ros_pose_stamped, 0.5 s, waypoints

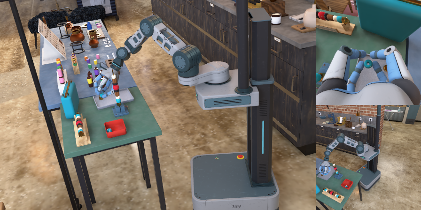R 725 -50 84, 59 38 -71, -4 -86 -50, 31, tips 0 -21 154, 19 0 153, 0 29 157, -29 0 157. Base. Camera 173 1872 1013, 10 -87 -47, -99 -5 -12
pose: {position: {x: 0.7254, y: -0.0505, z: 0.0842}, orientation: {x: -0.919, y: 0.098, z: -0.297, w: 0.241}}
gripper: {position: 0.0309}
thumb: {thumb_x: 0.0000, thumb_y: -0.0213, thumb_z: 0.1544}
index: {index_x: 0.0186, index_y: 0.0000, index_z: 0.1529}
middle: {middle_x: 0.0000, middle_y: 0.0286, middle_z: 0.1565}
ring: {ring_x: -0.0290, ring_y: 0.0000, ring_z: 0.1566}
base: {forward: 0.0000, left: 0.0000, turn_left: 0.000}

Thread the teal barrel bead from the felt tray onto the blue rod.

pose: {position: {x: 0.6973, y: -0.0262, z: 0.1995}, orientation: {x: -0.912, y: 0.147, z: -0.311, w: 0.224}}
gripper: {position: 0.0164}
thumb: {thumb_x: 0.0000, thumb_y: -0.0211, thumb_z: 0.1542}
index: {index_x: 0.0182, index_y: 0.0000, index_z: 0.1528}
middle: {middle_x: 0.0000, middle_y: 0.0177, middle_z: 0.1522}
ring: {ring_x: -0.0178, ring_y: 0.0000, ring_z: 0.1523}
base: {forward: 0.0002, left: 0.0000, turn_left: 0.000}
